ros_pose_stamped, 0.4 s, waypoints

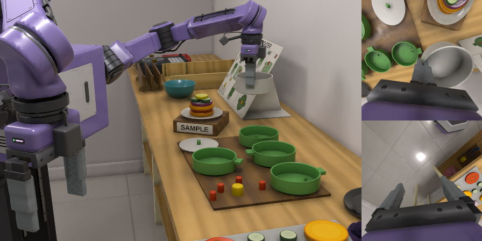R 471 -503 246, 0 0 -100, 0 100 0, 94. L 474 482 193, -1 0 -100, -9 100 0, 4. Base. Camera 867 -952 543, -39 87 -31, 92 40 -3
right_pose: {position: {x: 0.4715, y: -0.5034, z: 0.2457}, orientation: {x: 0.000, y: -1.000, z: -0.001, w: 0.002}}
right_gripper: {position: 0.0940}
left_pose: {position: {x: 0.4738, y: 0.4822, z: 0.1934}, orientation: {x: 0.043, y: -0.999, z: -0.002, w: 0.004}}
left_gripper: {position: 0.0040}
base: {forward: 0.0000, left: 0.0000, turn_left: 0.000}

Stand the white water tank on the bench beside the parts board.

right_pose: {position: {x: 0.4677, y: -0.5014, z: 0.2486}, orientation: {x: 0.000, y: -1.000, z: 0.000, w: 0.000}}
left_pose: {position: {x: 0.4678, y: 0.4844, z: 0.1962}, orientation: {x: 0.043, y: -0.999, z: -0.002, w: 0.001}}
left_gripper: {position: 0.0000}
base: {forward: -0.0015, left: 0.0000, turn_left: 0.003}
